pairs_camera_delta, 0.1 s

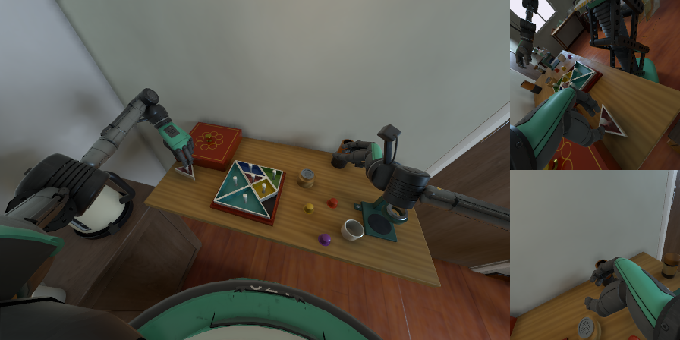R 266 -56 522, -48 -14 87, 81 -46 38, 29, tips 15 25 124, 23 69 125, 6 69 125, -10 40 66, -21 39 60. L -271 -35 637, -1 65 76, -80 -46 38, 28, tips 15 -25 124, 23 -68 125, 7 -68 126, -10 -41 66, -21 -39 59. Base. Head 8 48. Camera 544, -1 -64 -77

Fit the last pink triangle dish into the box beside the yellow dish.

R: position x=+0 y=+0 z=+0 grip=+1 thumb thumb_x=-1 thumb_y=-1 thumb_z=+0 ring ring_x=+0 ring_y=+0 ring_z=+0 little little_x=+0 little_y=+0 little_z=+0 | L: position x=+1 y=+2 z=+3 rotation rx=+0.5 ry=+1.0 rz=+0.5 grip=+1 thumb thumb_x=+0 thumb_y=+1 thumb_z=+0 index index_x=+0 index_y=+0 index_z=+0 middle middle_x=+0 middle_y=+0 middle_z=+0 ring ring_x=+0 ring_y=+0 ring_z=-1 little little_x=+0 little_y=+0 little_z=-1 | base forward=+0 left=+0 turn_left=+0.0
